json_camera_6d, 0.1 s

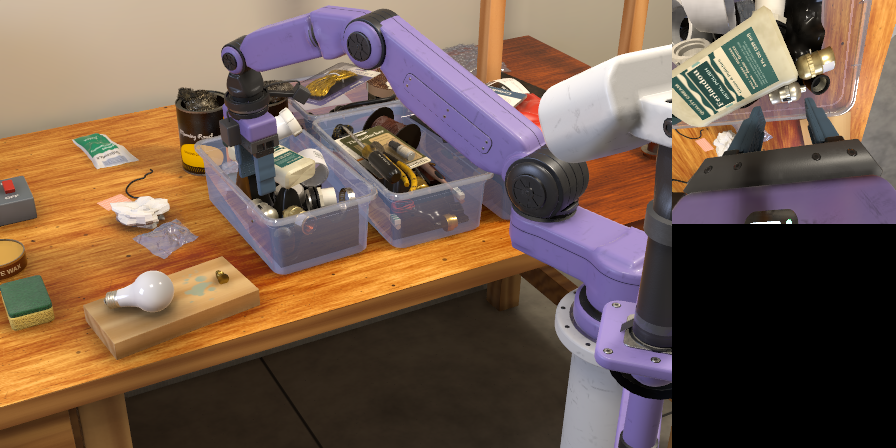R -129 -76 1595, 6 82 57, 52 46 -72, 57. Camera 876, -2 -86 -50
{"arm": {"position": [-0.129, -0.076, 1.595], "rotation": [0.854, -0.335, 0.398, 0.517, 0.461, -0.721], "gripper": 0.057}}

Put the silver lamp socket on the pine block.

{"arm": {"position": [-0.129, -0.073, 1.596], "rotation": [0.855, -0.334, 0.396, 0.515, 0.463, -0.721], "gripper": 0.057}}
